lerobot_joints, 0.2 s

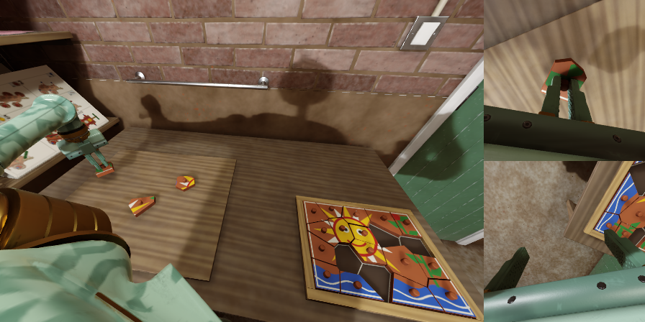R joints 100 78 -71 122 -129 132 -158, 402 -364 1000, 1 1 -100, 42 91 1, 110. L joints 125 117 -104 80 117 -114 -92, 210 727 878, 1 0 -100, 100 -6 1, 12. Torso joints 244. Base. Head 37 42. Camera 174 51 1285, 59 45 -67, 60 -80 0
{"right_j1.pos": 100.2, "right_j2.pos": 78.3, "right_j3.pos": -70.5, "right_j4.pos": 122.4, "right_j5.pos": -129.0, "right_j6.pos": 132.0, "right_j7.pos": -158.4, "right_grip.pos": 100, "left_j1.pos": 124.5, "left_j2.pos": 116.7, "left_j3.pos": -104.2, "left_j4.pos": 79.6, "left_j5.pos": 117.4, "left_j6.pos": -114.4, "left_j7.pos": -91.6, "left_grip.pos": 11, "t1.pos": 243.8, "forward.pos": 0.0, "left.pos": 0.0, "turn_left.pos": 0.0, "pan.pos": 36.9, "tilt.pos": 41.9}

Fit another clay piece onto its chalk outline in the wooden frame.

{"right_j1.pos": 100.1, "right_j2.pos": 78.3, "right_j3.pos": -70.6, "right_j4.pos": 122.4, "right_j5.pos": -129.0, "right_j6.pos": 131.8, "right_j7.pos": -158.3, "right_grip.pos": 100, "left_j1.pos": 121.2, "left_j2.pos": 117.6, "left_j3.pos": -102.7, "left_j4.pos": 90.8, "left_j5.pos": 120.6, "left_j6.pos": -115.7, "left_j7.pos": -78.4, "left_grip.pos": 0, "t1.pos": 244.4, "forward.pos": 0.0, "left.pos": 0.1, "turn_left.pos": 0.0, "pan.pos": 36.9, "tilt.pos": 41.9}
